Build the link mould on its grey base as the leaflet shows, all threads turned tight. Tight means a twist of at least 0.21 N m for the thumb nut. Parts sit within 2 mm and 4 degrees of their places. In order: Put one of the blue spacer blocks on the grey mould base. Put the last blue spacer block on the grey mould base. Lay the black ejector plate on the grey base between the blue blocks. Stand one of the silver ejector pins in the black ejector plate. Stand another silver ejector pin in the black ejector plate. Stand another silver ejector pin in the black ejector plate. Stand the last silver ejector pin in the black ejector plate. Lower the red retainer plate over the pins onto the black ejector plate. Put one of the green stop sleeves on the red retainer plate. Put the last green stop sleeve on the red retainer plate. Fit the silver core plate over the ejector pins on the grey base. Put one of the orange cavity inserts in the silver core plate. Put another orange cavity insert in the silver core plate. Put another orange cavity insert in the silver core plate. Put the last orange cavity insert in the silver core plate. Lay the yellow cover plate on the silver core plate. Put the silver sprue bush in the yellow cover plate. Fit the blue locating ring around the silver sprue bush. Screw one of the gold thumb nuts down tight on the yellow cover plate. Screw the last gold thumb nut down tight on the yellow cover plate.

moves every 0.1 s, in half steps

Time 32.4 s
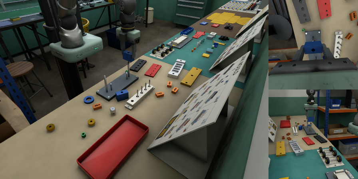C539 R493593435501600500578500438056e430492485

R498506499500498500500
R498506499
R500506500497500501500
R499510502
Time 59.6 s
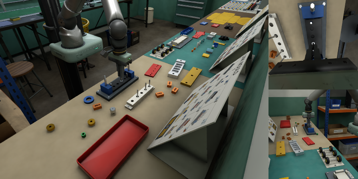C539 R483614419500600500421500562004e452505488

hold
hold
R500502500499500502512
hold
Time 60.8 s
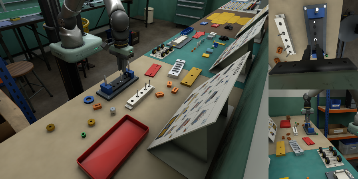C539 R486603417500600500422500562016e450503490

R575486459
R586512452
R585524454500500500508
R577528458
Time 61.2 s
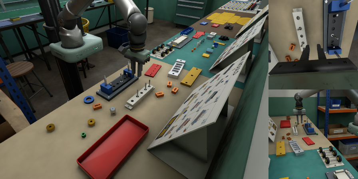C539 R505605408499600500422499562024e459516482

R566524465
R546516474
R529510485
hold
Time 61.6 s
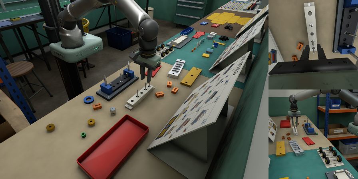C539 R514608403499600500422500562024e463528475

R503502499
hold
hold
R500506500
R500514500
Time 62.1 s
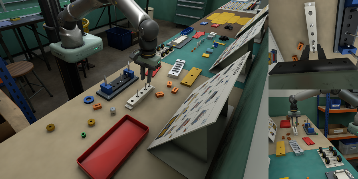C539 R514609403500600500422500562024e464528475

R500526500
R500530500
R500528500
R500524500
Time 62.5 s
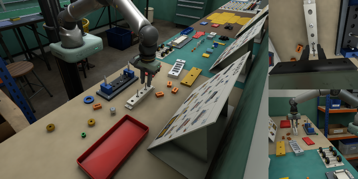C539 R514615403500600500421500562024e464530474

R500516500
R500508500
hold
hold
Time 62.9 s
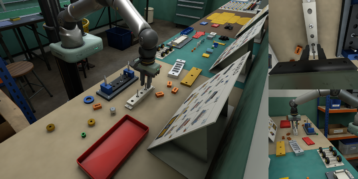C539 R514617403500600500421500562024e465531474

R500498500500500500476
hold
hold
hold
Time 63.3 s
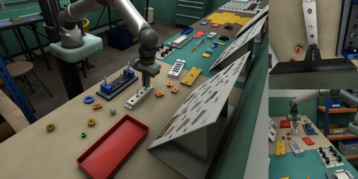C539 R514617403500600500421500562004e465531474

hold
R500488500
R500472500
R497448503
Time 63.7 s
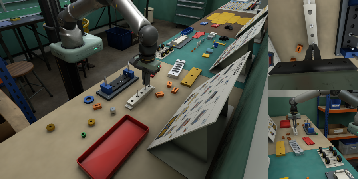C539 R513613403500600500422500562004e464530474

R490434509500500500500
R466444530
R439468550e477424558
R427498561
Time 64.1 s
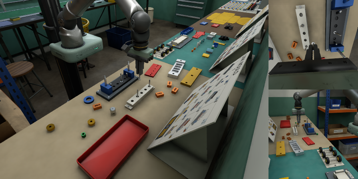C539 R504603411501600499422501562004e460517482

R425520564
R427528559
R436524553
R457518537
